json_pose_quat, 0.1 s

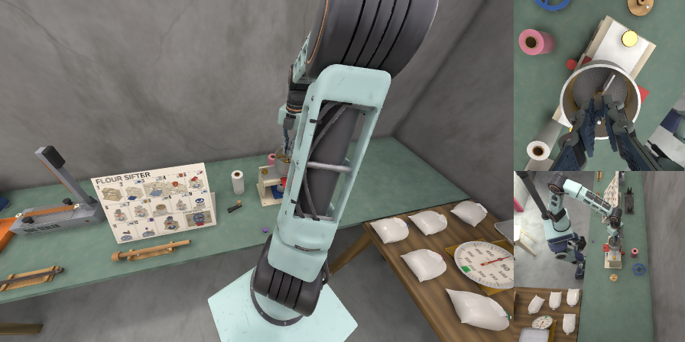R 389 -304 270, 0 0 -100, -90 -43 0, 12. Base. Camera -12 93 728, 59 -36 -73, -52 -85 0
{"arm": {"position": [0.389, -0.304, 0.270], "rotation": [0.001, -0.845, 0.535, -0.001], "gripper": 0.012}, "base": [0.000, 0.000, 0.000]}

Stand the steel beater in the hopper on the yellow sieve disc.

{"arm": {"position": [0.388, -0.305, 0.264], "rotation": [0.001, -0.845, 0.535, -0.002], "gripper": 0.000}}
